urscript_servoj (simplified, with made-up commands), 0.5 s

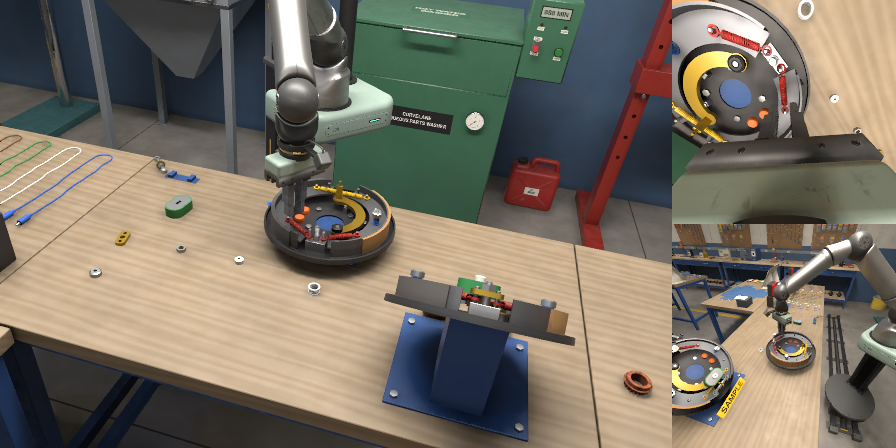R joints 57 44 26 86 -22 55 -30, 489 -379 907, 0 0 -100, 9 -100 0, 16. Torso joints 511. Base. Camera 1275 -892 1507, -65 51 -56, 58 81 7
servoj([1.0033, 0.7753, 0.4610, 1.5005, -0.3890, 0.9608, -0.5198])
rq_move(218)
set_torso([0.511])
set_base([0.000, 0.000, 0.0000])

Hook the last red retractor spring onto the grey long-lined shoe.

servoj([0.9848, 0.8439, 0.4516, 1.4628, -0.3870, 0.9448, -0.5211])
set_base([0.000, 0.000, 0.0004])
